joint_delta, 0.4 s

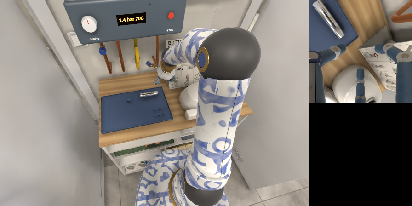R joints 7 19 10 111 -15 20 70, 598 5 163, 49 -2 -87, 49 -82 29, 64, tips 0 -40 146, 34 20 147, -35 20 147. Torso joints 498. Base. Camera 14 140 714, 60 -9 -80, -14 -99 0

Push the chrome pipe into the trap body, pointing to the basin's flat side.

R477599587427377572326499t500500500i500500500m500500500 B500500500
